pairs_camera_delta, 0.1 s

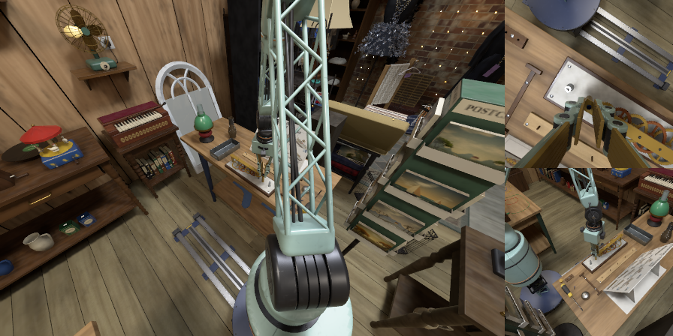R 65 26 985, 1 71 70, -95 -22 23, 16. Base. Camera 1598, 0 -71 -70

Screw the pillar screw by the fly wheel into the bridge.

position x=+0 y=+1 z=+1 rotation rx=-0.1 ry=+0.0 rz=+0.0 grip=-16
